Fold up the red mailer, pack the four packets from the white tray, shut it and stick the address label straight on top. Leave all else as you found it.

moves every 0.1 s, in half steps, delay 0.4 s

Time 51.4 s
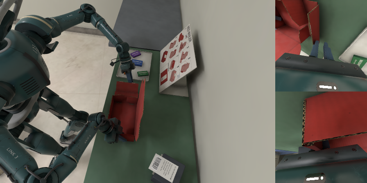C554 R503716331559581496508500600009e442652267 L508704415530580448527546585022e438639491

L500492448498502486511
L497498446
L497504446498500498496
L497508444494504501500
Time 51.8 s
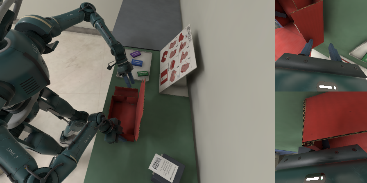C554 R503716331559581496507500600009e442652267 L509699406543573447534541584058e438637490

L495514446492506501491
L494520452488510501500
L493522461486510502500
L495516478
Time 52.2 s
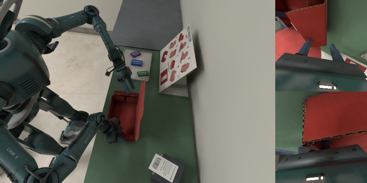C554 R503716331559581496507500600009e442652267 L509698395547569445537541584060e444638486

hold
L502502500500502500500
hold
hold
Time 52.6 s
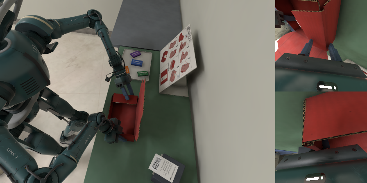C554 R503716331559581496507500600009e442652267 L508701386543565438541547578054e448642482

hold
L498512498514492500495
L494518499526482499489
L496520499530478498500
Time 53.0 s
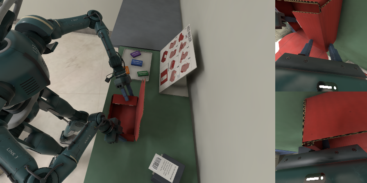C554 R503716331559581496507500600009e442652267 L508702385542564436542549577054e448643481

L494520499530478498492e526508469
L494522501530478498500e531504460
L492526501530478498490
L495532507530478498500
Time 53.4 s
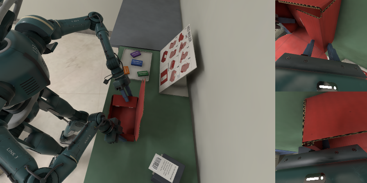C554 R503716331559581496507500600009e442652267 L507704385547571448536539585043e449644480

L495534505528480501488
L497528508522484501500
L499524508516490502490
L499526510514492502490
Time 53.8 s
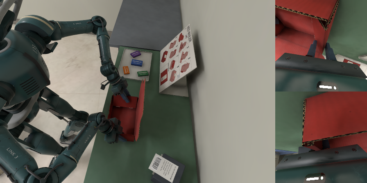C554 R503716331559581496507500600009e442652267 L506707386556578473521518596028e455646472

L501528512512492501500
L503534512510492497500
L505540511509494495500
L506538513509494495497
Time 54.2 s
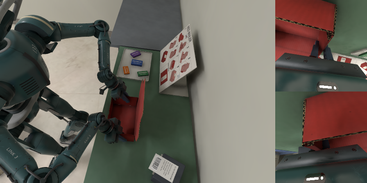C554 R503716331559581496507500600009e442652267 L506709388559580490511504599016e460647465

L504534514510494499500
L502538516510492501500e506510481
L502542516510490503500
L502546516
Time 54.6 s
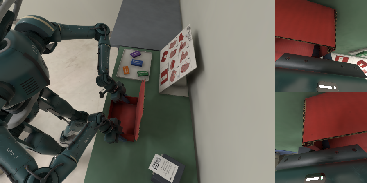C554 R503716331559581496507500600009e442652267 L506713389563577499506497600010e461650461

L502550516
hold
L502546516510494503505
L501544512506496501500
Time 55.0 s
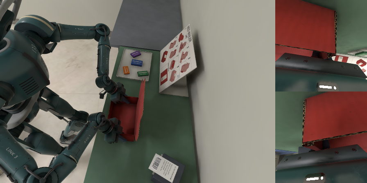C554 R503716331559581496507500600009e442652267 L507714389564576500505496600010e462650460

L501544510502498502500
L503538506
L503534508502500498500
L502522504498502500500
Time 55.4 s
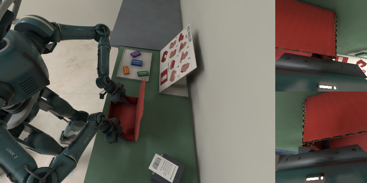C554 R503716331559581496507500600009e442652267 L506715389563577500505496600015e462651460

L500510500496504502500
L502506500496504500500
L504504501
hold
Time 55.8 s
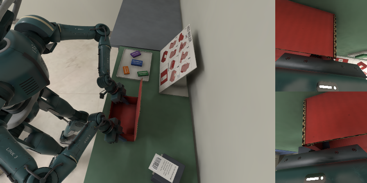C554 R503716331559581496507500600009e442652267 L506716389560580499505497600015e462651460

hold
R500504498498502500515 L504500503500502498506
R496492499 L504490503
R492458501 L498460502
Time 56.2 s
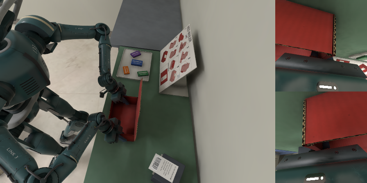C554 R503716331559581496507500600009e442652267 L506716388558582496507500600015e461650461

R488424499e498462486 L490428501e502460514
R481412494500500500500e496452482 L484414500e502452514
R478418487500500504508e489454477 L485418508e496456519
R475438463501500512500e473460463 L483442544501502508500e476462547
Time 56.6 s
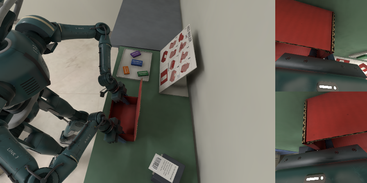C554 R502715331558581495508500600024e442652267 L506715389558581496508499600021e461650462

R468456437502500520509e455464449 L486466584502502516506
R464466424501500524500 L493484604502502520500
R462468422501500524509 L501490605502504520516
R462470420503500524500 L511496605502504520500
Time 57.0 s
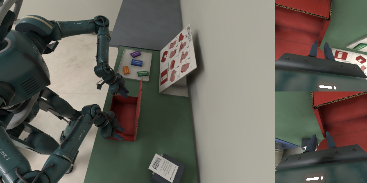C554 R498697329557582495508500600032e441643263 L503697390558581495508500600021e461641465

R464470424503500524500 L519500606502502520513
R478482452502500516500 L523502604502502520500
L527504603504502520514
L529508605504502518500e472492522
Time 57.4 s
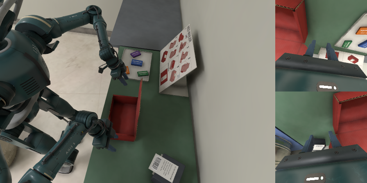C554 R490689313543590496508501600050e431636252 L501693412546589495511500599038e449636481

L529510605502502518512e478494517
L529516603502502516500e485498512
L529524601504502514500
L526534596503502508500
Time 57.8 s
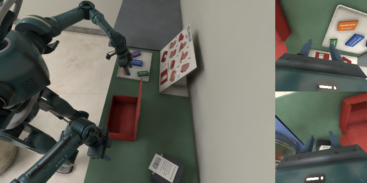C554 R487686304534594497508500600050e422634246 L506694434532595496512500599061e438634491

L524544596502502504500
R500500500 L524552594
L523552586
L515534553
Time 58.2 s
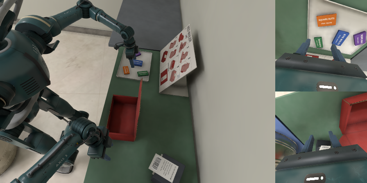C554 R487686304534594497508500600050e423634247 L512698456522598497514500599070e434634493

L506512517
hold
hold
hold
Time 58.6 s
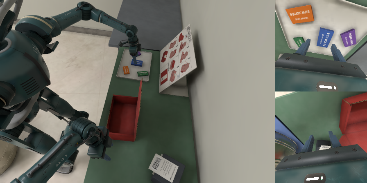C554 R487686304534594497508500600050e423634247 L516707473521598497515500599070e433637493

hold
R498500498
hold
hold
hold
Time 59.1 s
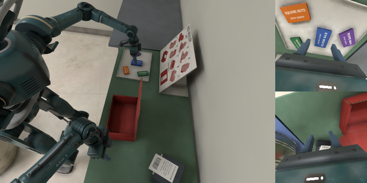C554 R487686304534594497508500600050e423634247 L517709475521598497515500599070e434638493

L500516502
L502534502
L502544502
L502540502
L500524500
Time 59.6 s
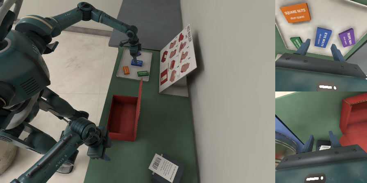C554 R487686304534594497508500600050e422634246 L517709475521598497515500599070e434638493

L500508500
hold
L500500500500500500471
hold
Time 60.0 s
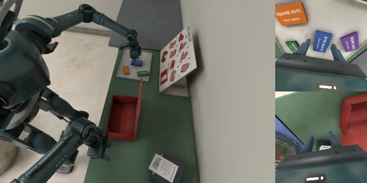C554 R487686304534594497508500600050e422634246 L517715476521598497515500599070e435641492

hold
hold
hold
hold
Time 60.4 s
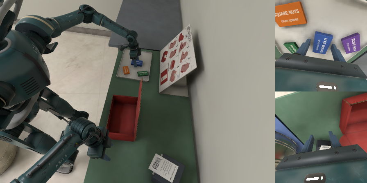C554 R487686304534594497508500600050e422634246 L517717476521598497515500599065e435641492

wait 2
L500470496e497484504
Re502494500 L499438488e495474507
L494418467
L489418443
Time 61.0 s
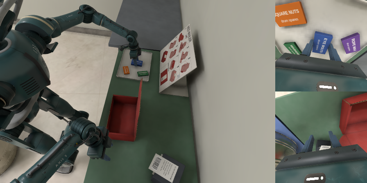C554 R487686304534594497508500600050e422634246 L517717476521598497515500599049e435641492

L485426427
L484438417498498502500
L477460408
L474478402500498500500e518490486
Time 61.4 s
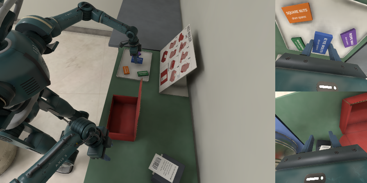C554 R487686304535594497508500600050e422633246 L516707472521598497515500599049e434637493

L469490397500498500500e528492480
L467496393e531490476
L466500389498498500500
L469500393
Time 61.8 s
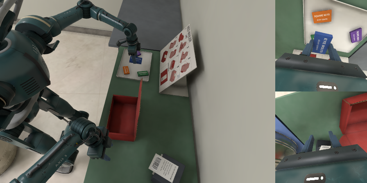C554 R487686304534594497508500600050e422633246 L513694455520598497514500599049e435634492

L471500393500498500500
L472500391500498500500
L477500392e555494437
L481500392498498502500
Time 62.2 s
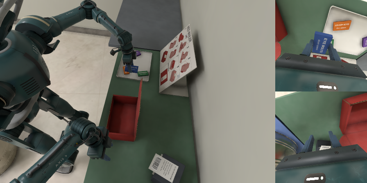C554 R487686304534594497508500600050e422633246 L506693433521598498512500599049e442632487

L486500391
L492500390
L496500388
L496498388500498498500e540498402
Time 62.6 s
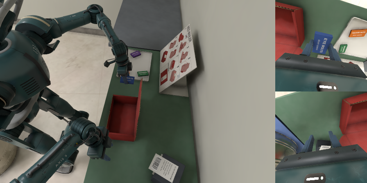C554 R487686304534594497508500600050e422633246 L501693410521598498511500599049e453632476

L496498388e532496401
L498500387e525498396
L499504391e517504397
L499508397498500500500
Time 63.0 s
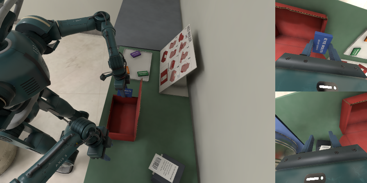C554 R487686304534594497508500600050e422633246 L499693386520598498510500600049e465632458

L498532422
L502558447
L503586475
L503600494e496552480
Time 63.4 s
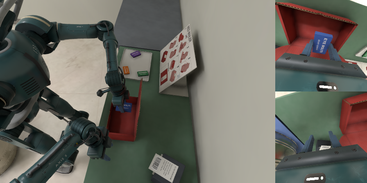C554 R487686304534594497508500600050e422633246 L499693365521598499509499600049e471632436

L500582502e495536495
L500552502
L500524502
hold
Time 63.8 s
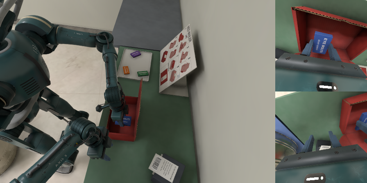C554 R487686304534594497508500600050e422633246 L499705350520598498508500600049e471639423

hold
hold
hold
hold
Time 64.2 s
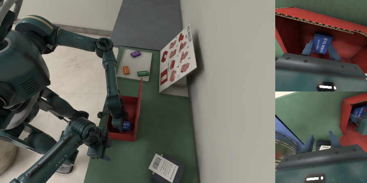C554 R487686304534594497508500600050e422633246 L500717350521598498508500600049e470645422

hold
L498498500
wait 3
L500500500500498500510
hold
